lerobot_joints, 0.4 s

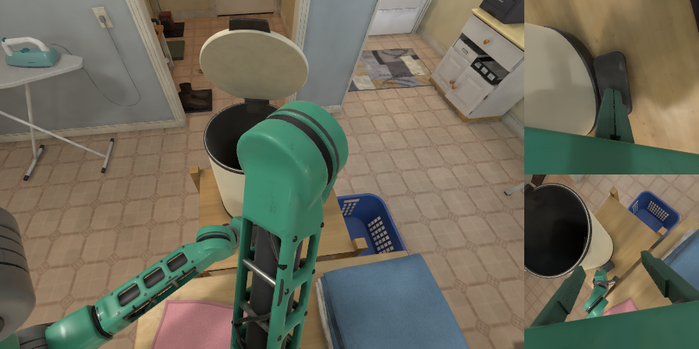R joints -51 26 33 78 52 -144 73, 408 232 388, 35 30 -89, 54 -84 -7, 96. L joints 8 -47 23 109 6 -66 129, 331 325 -6, 46 24 -86, -78 -35 -51, 0. Torso joints 463. Base. Camera 236 61 773, 28 47 -84, 86 -51 0
{"right_j1.pos": -50.6, "right_j2.pos": 26.4, "right_j3.pos": 33.0, "right_j4.pos": 78.3, "right_j5.pos": 52.1, "right_j6.pos": -143.6, "right_j7.pos": 72.6, "right_grip.pos": 92, "left_j1.pos": 8.2, "left_j2.pos": -46.7, "left_j3.pos": 22.6, "left_j4.pos": 109.2, "left_j5.pos": 6.2, "left_j6.pos": -65.7, "left_j7.pos": 128.6, "left_grip.pos": 0, "t1.pos": 462.6, "forward.pos": 0.0, "left.pos": 0.0, "turn_left.pos": 0.0}

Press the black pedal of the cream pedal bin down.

{"right_j1.pos": -50.4, "right_j2.pos": 25.8, "right_j3.pos": 33.7, "right_j4.pos": 78.3, "right_j5.pos": 52.9, "right_j6.pos": -144.7, "right_j7.pos": 73.3, "right_grip.pos": 92, "left_j1.pos": 8.3, "left_j2.pos": -48.1, "left_j3.pos": 23.9, "left_j4.pos": 111.5, "left_j5.pos": 7.6, "left_j6.pos": -68.7, "left_j7.pos": 128.8, "left_grip.pos": 0, "t1.pos": 462.8, "forward.pos": -0.1, "left.pos": -0.1, "turn_left.pos": 0.0}
